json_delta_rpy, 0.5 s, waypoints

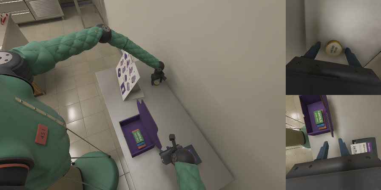R 599 -209 1027, 0 45 -89, 100 0 0, 33. L 896 397 816, 0 0 -100, -100 0 0, 80. Base. Camera 392 -329 1814, 26 53 -81, 91 -42 2

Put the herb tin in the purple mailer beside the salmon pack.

{"right": {"position": {"x": 0.4, "y": 0.3, "z": -0.3}, "rotation": {"roll": -0.1, "pitch": 0.1, "yaw": 0.0}}, "left": {"position": {"x": 0.0, "y": 0.0, "z": 2.0}, "rotation": {"roll": 0.0, "pitch": 0.0, "yaw": 0.1}, "grip": 0.35}}
